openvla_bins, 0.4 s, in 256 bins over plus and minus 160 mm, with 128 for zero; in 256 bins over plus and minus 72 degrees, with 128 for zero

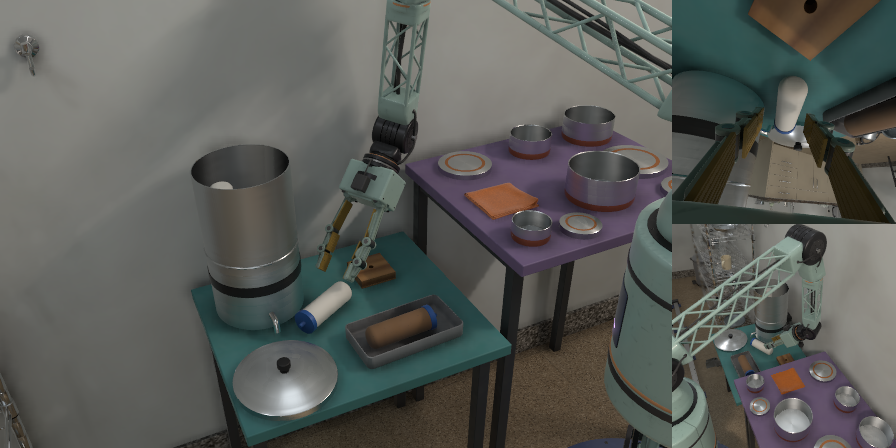R 5 94 1534, -39 91 -11, 80 28 -54, 66. Base. Camera 983, -6 -85 -53

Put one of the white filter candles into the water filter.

129 151 129 128 128 128 95 128 128 128
